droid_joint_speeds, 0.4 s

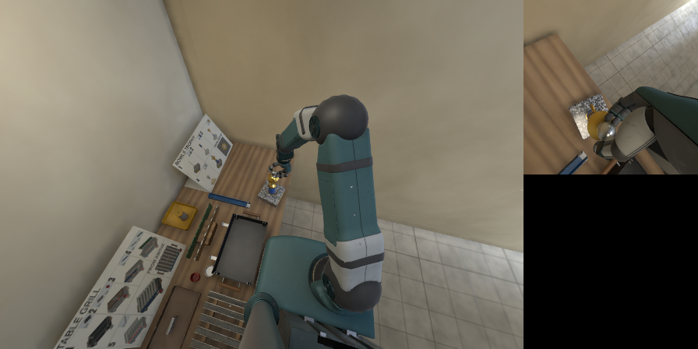R joints -27 42 108 30 108, 483 250 276, -10 59 -80, 14 -79 -60, 37, tips 15 21 124, 21 73 125, 4 73 126. Torso joints 869. Camera 6 190 1026, 51 13 -85, 26 -97 0

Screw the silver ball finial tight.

[0.02, 0.14, -0.31, 0.18, -2.05, 0.61, 0.000, 0.000, 0.000, 0.000, 0.000, 0.000, 0.000, 0.000, 0.000, 0.000]
